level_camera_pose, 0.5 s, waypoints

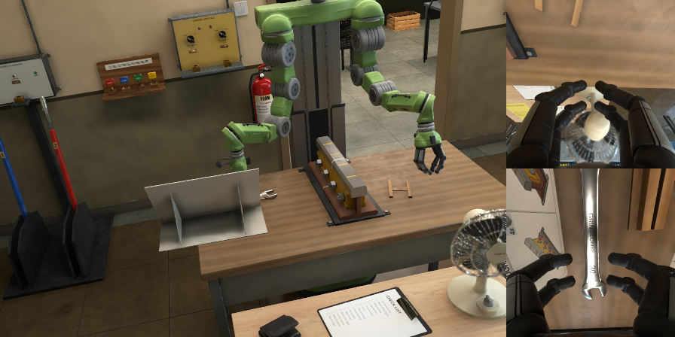R -170 1024 1704, 0 100 1, -15 -1 99, 46, tips 19 -31 131, 18 31 130, -18 31 131, -18 -31 130. L 564 937 1544, 6 94 -33, 99 -1 17, 11, tips 18 14 147, 18 -14 147, -18 -14 146, -18 14 147. Base. Camera 1099, -6 48 87, 99 12 0
R457756676500600501485499599046t500500500i500500500m500500500r500500500 L641734636506594467599499517011t500500500i500500500m500500500r500500500 B500500500

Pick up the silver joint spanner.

R459758675499600500484500599046m500501499r500499500 L641734637506594467599499517011
